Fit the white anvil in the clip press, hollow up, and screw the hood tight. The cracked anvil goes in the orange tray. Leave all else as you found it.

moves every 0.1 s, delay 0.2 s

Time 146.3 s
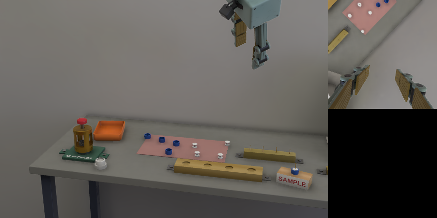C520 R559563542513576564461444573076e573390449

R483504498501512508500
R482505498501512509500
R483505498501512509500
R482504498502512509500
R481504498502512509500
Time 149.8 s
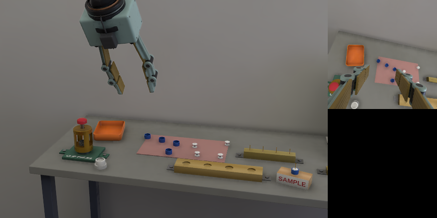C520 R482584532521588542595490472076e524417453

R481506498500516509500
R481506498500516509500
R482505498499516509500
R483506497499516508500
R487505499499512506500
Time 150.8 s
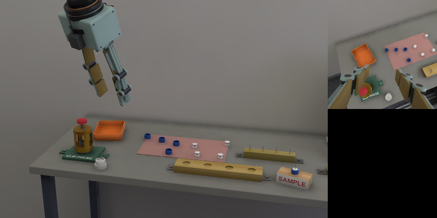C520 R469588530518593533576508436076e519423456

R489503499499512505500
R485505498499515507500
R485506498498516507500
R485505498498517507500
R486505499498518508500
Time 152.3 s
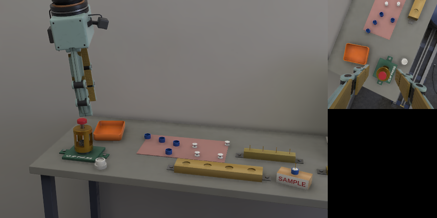C520 R452594528507599511496512401076e515432464

R495503500495517505500
R496503499495518505500
R497502499496516504500
R498502499497512503500
R499502501497507502500
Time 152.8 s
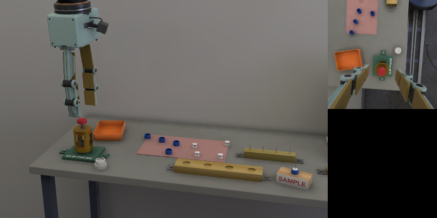C520 R449595527502600502464503407076e517434468

R500501501498503501500
R500500500
hold
R500500500500500500494
R500503501
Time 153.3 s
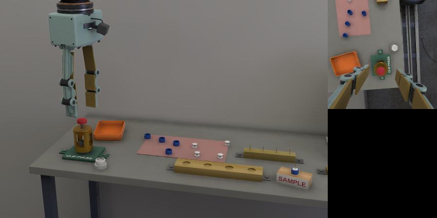C520 R449596528500600500457500410076e518434470

R499509501500501500500
R498519502
R497527503501501500492
R497533503501502500500
R498535501
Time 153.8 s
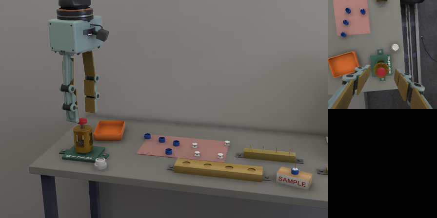C520 R449603529500600500456500410062e515439472

R499529501500501501500
R500520500500501501500
R501510500
hold
hold
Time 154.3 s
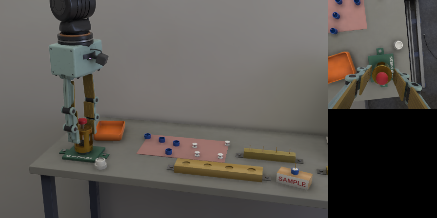C520 R448616529500600499454500411062e511447476

R500499500500500500477
hold
hold
hold
hold
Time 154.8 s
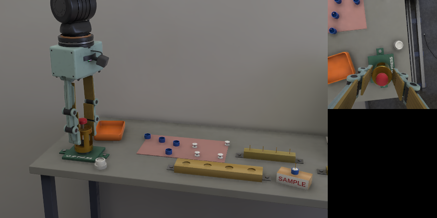C520 R448616529500600500454500411049e511447476

hold
hold
hold
R499500499500494500500
R499500499500485500500
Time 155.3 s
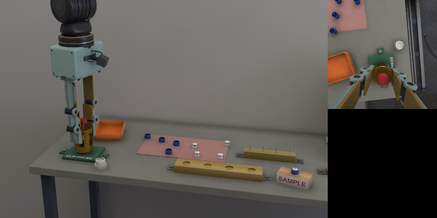C520 R448616529500600500454500411047e511447476

R499500499500473500500
R500500499500464500500
R500500499500459501500
R499500499500458501500
R499500499500458500500
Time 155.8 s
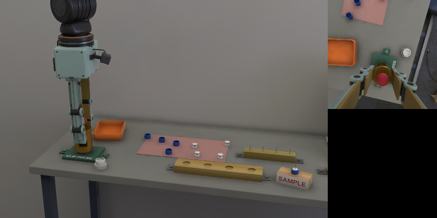C520 R448616529500600500503500400047e511447476

R499500499500458500500
R499500499500458500500
R499500499500458500500
R499500499500458500500
R499500499500458500500
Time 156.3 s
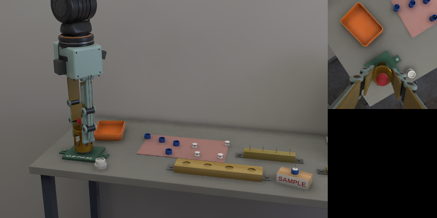C520 R448616529500600500572500431047e511447476

R499500499500458500500
R499500499500458500500
R500500499500458500500
R500500499500458500500
R500500499500458500500
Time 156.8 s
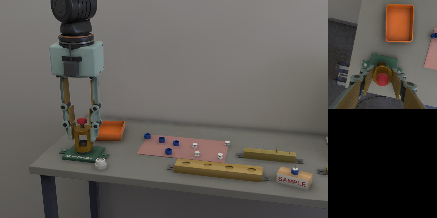C520 R448616529500600500600500501047e511447476

R499500499500458500500
R500500499500458500500
R500500499500458500500
R500500499500458500500
R500500499500458500500
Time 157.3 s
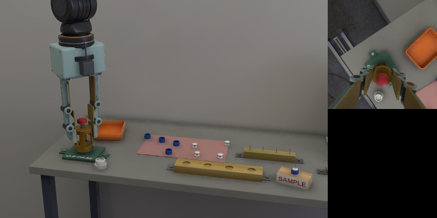C520 R448616529500600500571500570047e511446476

R500500499500458500500
R500500499500458500500
R500500499500458500500
R500500499500457500500
R500500499500458500500
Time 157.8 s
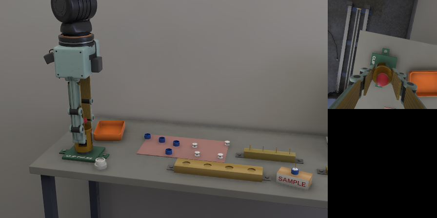C520 R448616529500600500502500600047e511446476

R500500499500458500500
R500500499500458500500
R500500499500458500500
R500500499500458500500
R500500499500458500500
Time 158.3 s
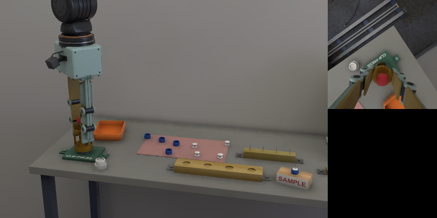C520 R448615529500600500431500573047e511446476

R500500499500458500500
R500500499500458500500
R500500499500458500500
R500500500500458500500
R500500500500460500510
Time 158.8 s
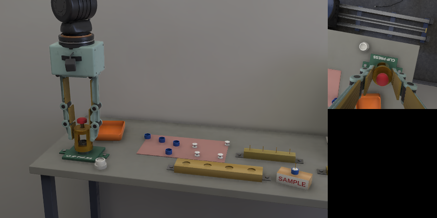C520 R448615529500600500400500504047e511446476

R500500499500473500500
R499500499500492500500
R499500499500514500500
R500500500500531500500
R501500501500540500500
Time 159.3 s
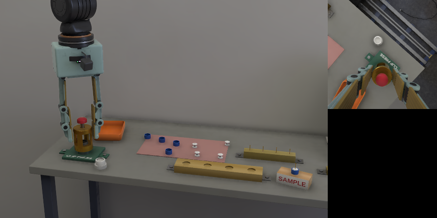C520 R448615529500600500404500473058e511447476

R500500501500542500500
R500500500500541500500
R500500500500541500500
R500500500500541500500
R500500500500541500500
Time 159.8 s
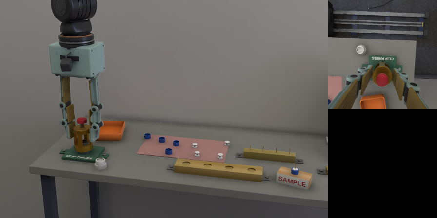C520 R448615529500600500411500546058e511446476

R500500500500541500500
R500500500500541500500
R500500500500540499500
R500500500500540499500
R500500500500541500500
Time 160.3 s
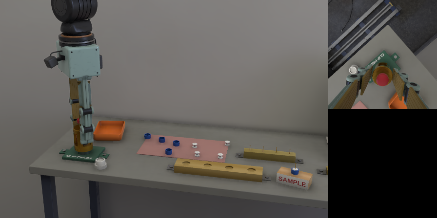C520 R448615529500600500468500595058e511446476

R500500500500541500500
R500500500500541500500
R500500500500541500500
R500500500500540500500
R500500500500540500500
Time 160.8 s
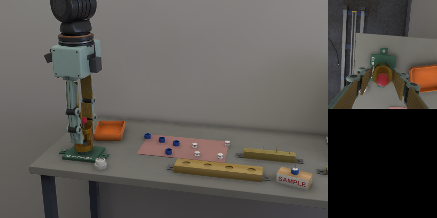C520 R448615529500600500542500591058e511447476

R500500500500541500500
R500500500500541500500
R500500500500541500500
R500500500500541500500
R500500500500541500500
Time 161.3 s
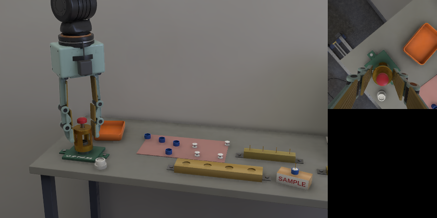C520 R448615529500600500593500536058e511446476

R500500500500541500500
R500500500500540500500
R500500500500540500500
R500500500500541500500
R500500500500541500500
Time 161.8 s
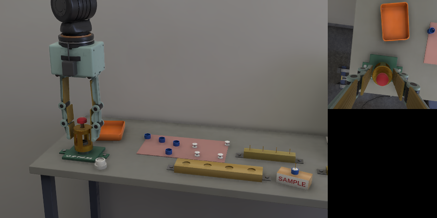C520 R448615529500600500592500462058e511446476

R500500500500541500500
R500500500500541500500
R500500500500540500500
R500500500500540500500
R500500500500541500500
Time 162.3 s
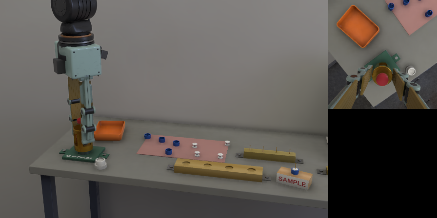C520 R448615529500600500541500409058e511446476

R500500500500541500500
R500500499500541500500
R500500499500541500500
R500500500500531500486
R500500500500515500500
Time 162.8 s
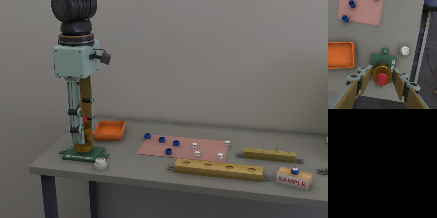C520 R448615529500600500466500406058e511446476

hold
hold
hold
R500500500500499500493
R500500500500499500504
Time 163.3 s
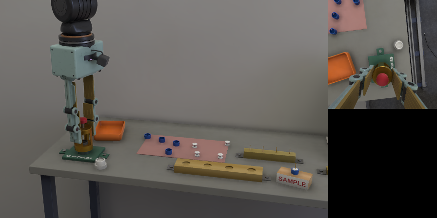C520 R448615529500600500453500412049e511446476

hold
hold
R500500499500483500500
R500500499500466500500
R500500499500459500500
R500500499500458500500
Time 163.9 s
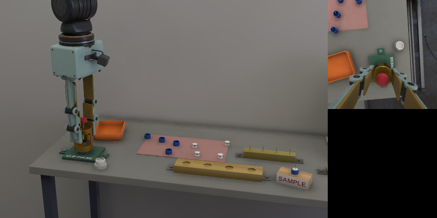C520 R448615529500600500469500405049e511446476

R500500499500458500500
R500500499500458500500
R500500499500458500500
R500500499500458500500
R500500499500459500500
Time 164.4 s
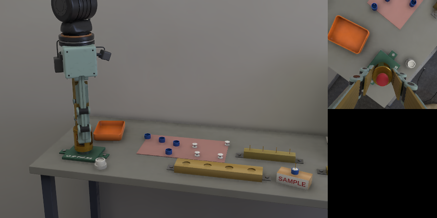C520 R448615529500600500544500410049e511446476

R500500499500459500500
R500500499500458500500
R500500499500458500500
R500500499500458500500
R500500499500458500500
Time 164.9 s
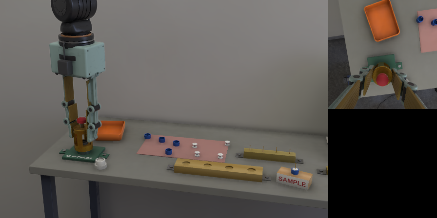C520 R448615529500600500594500466049e511446476

R500500499500458500500
R500500499500458500500
R500500499500458500500
R500500499500458500500
R500500499500458500500
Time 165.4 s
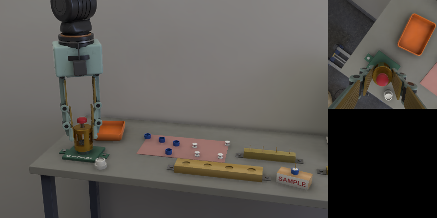C520 R448615529500600500591500541049e511446476

R500500499500458500500
R500500499500458500500
R501500499500458500500
R501500499500458500500
R501500499500459500500
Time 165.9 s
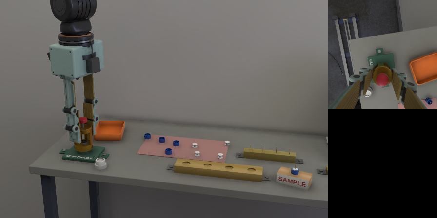C520 R448615529500600500536500593049e511446475

R500500499500458500500
R500500499500458500500
R501500499500458500500
R501500499500459500500
R501500500500459500500
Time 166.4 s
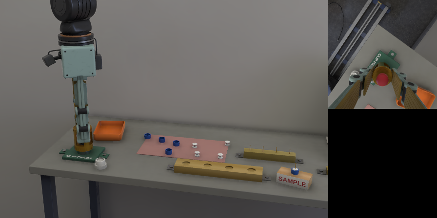C520 R448615529500600500461500592049e511446475

R500500500500458500500
R500500500500458500500
R500500499500459500500
R500500500500459500500
R500500500500458500500
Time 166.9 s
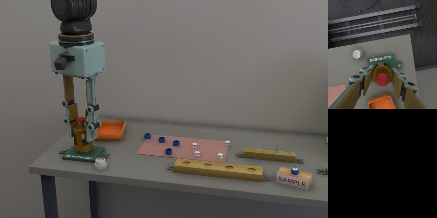C520 R448615529500600500408500538049e511446475

R500500500500458500500
R500500500500459500500
R500500500500459500500
R500500500500464500510
R500500500500479500508
